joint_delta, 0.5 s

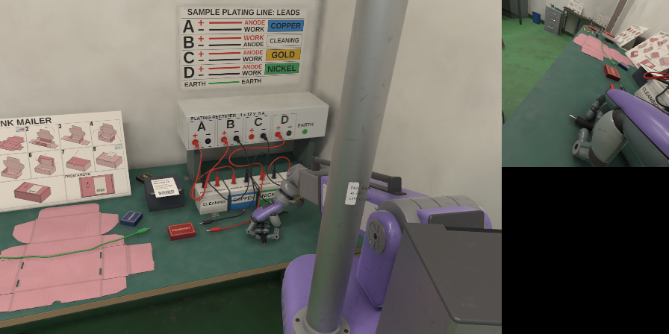R joints -13 69 146 37 -78 -87, 551 235 -3, -22 -5 -97, -8 100 -4, 4, tips 17 31 104, 18 64 105, 6 36 87, -8 32 78, -18 32 70. Torso joints 669. Base. Camera -518 303 819, 88 -1 -47, 2 -100 5

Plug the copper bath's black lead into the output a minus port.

R500500500499500500496t500505500i500493498m500501500r500499499l500500500 B500500500
